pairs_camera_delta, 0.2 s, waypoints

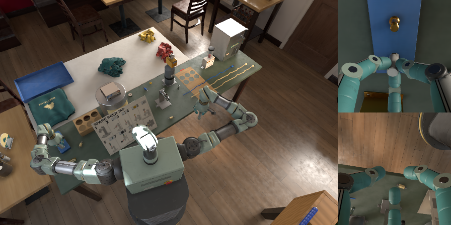R 212 14 1323, -3 54 84, -96 23 -18, 31, tips 0 -24 147, 20 12 147, -20 12 146. L -787 238 1393, -3 53 85, 29 -80 52, 9, tips 0 10 146, 12 -7 146, -12 -7 146. Base. Camera 1385, 3 -53 -85

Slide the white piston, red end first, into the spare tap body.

R: position x=+0 y=+0 z=+0 rotation rx=-0.1 ry=+0.0 rz=+0.0 grip=-1 thumb thumb_x=+0 thumb_y=+1 thumb_z=+0 index index_x=+0 index_y=+0 index_z=+0 middle middle_x=-1 middle_y=+0 middle_z=+0 | L: position x=+0 y=-4 z=-6 grip=+7 thumb thumb_x=+0 thumb_y=-21 thumb_z=-14 index index_x=-28 index_y=+17 index_z=-22 middle middle_x=+28 middle_y=+17 middle_z=-23 | base forward=+0 left=+0 turn_left=+0.0
